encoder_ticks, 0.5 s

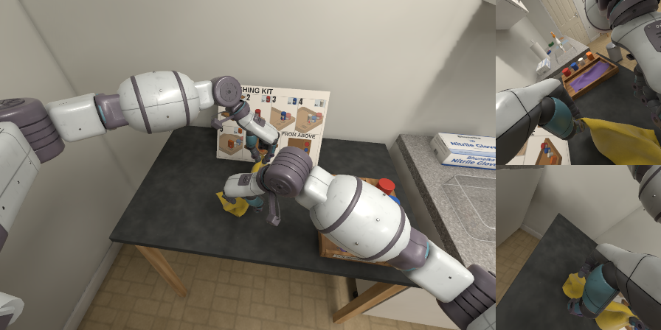R joints 54 26 -63 120 46 -73 -10, 503 120 107, 21 -4 -98, 14 99 -1, 35, tips 21 20 153, 22 97 155, 9 54 93. L joints 84 46 -82 96 102 -57 -44, 662 102 151, -1 -1 -100, -8 100 -1, 0, tips 22 -48 153, 25 -69 155, 9 -56 79. Torso joints 546. Base. Head 14 47. Camera 136 19 685, 66 16 -73, 24 -97 0
2663,2342,1333,3408,2568,1222,1934,35,21,20,153,22,97,155,9,54,93,3000,2575,1116,3143,3214,1399,1543,0,22,-48,153,25,-69,155,9,-56,79,546,0,0,2048,2206,2581

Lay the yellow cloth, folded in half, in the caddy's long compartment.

2618,2295,1291,3396,2319,1219,2035,35,21,20,153,22,97,155,9,54,92,3000,2575,1116,3143,3214,1399,1543,1,22,-54,151,26,-63,153,9,-56,79,546,0,0,2048,2206,2581
